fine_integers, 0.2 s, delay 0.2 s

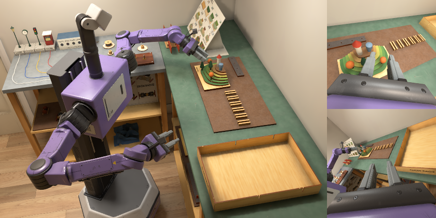R 504 -215 1115, 32 90 -30, 81 -42 -40, 30. L 422 496 1020, 83 1 -56, 0 -100 -1, 33. Base. Camera 854 -1019 2053, -32 67 -67, 93 37 -6
50430,-21465,111473,-18516,-7799,-9873,2957,42216,49586,102010,-27671,-20,-14709,3298,0,0,0

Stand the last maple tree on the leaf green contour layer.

50440,-21459,111467,-18520,-7799,-9875,2957,41227,54239,109844,-27703,96,-14735,6546,1,0,2
